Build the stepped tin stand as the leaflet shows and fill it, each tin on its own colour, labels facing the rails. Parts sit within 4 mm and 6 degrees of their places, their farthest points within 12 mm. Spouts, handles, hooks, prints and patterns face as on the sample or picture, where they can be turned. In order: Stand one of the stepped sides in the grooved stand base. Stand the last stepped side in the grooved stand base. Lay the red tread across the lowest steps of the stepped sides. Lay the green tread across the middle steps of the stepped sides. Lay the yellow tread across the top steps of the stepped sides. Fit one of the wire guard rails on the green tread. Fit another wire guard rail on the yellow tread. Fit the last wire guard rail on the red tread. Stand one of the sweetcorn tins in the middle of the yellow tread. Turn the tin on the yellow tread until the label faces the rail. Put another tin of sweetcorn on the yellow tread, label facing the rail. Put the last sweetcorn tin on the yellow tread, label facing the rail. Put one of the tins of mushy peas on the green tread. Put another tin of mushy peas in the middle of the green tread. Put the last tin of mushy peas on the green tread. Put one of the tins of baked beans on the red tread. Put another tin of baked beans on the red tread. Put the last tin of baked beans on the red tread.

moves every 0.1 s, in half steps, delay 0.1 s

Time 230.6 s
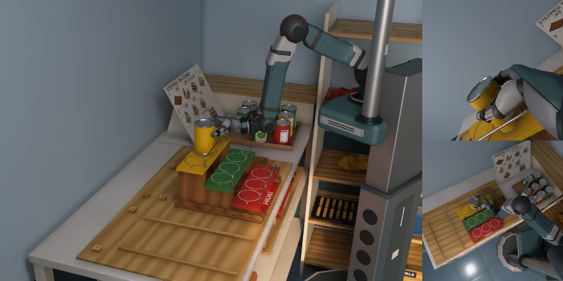C524 R495681674429511431430500572071t514502624i521588626m504588625e571592692

R502494501t501490500i500513500m500514500
R502482501t500491500m500510500
R502466501
R500448500t500499500m500501500
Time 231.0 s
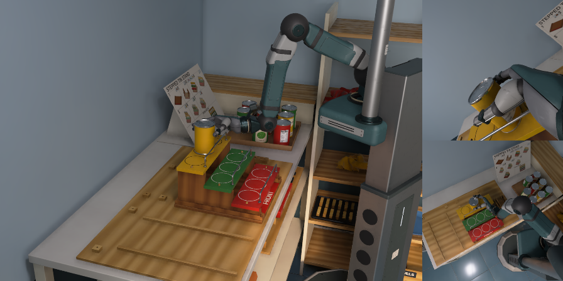C524 R495678674429511431430500572096t515491624i521602626m504602626e573589692

R500436500
R501432498505500498500
R501438498510498496500
R501460498521498491500
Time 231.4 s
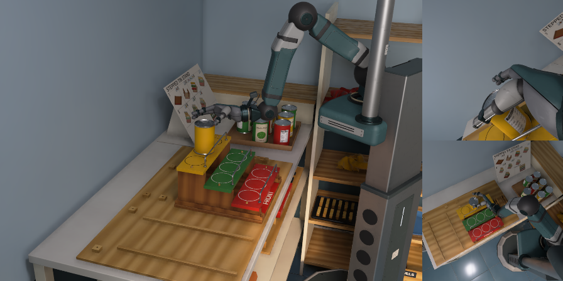C524 R495666674429513431430499572096t515491624i521602626m504602626e582577693

R499482497530496486500
R499494497534494481500
R501496498534494481500
R503496499533492483500
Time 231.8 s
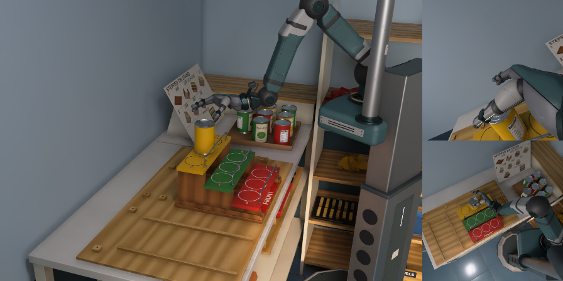C524 R495663673434535434428492568096t515491624i521602626m504602626e590569694

R500498500533490483500
R500498500534490481500
R500498500534488481500
R502498501533486483500
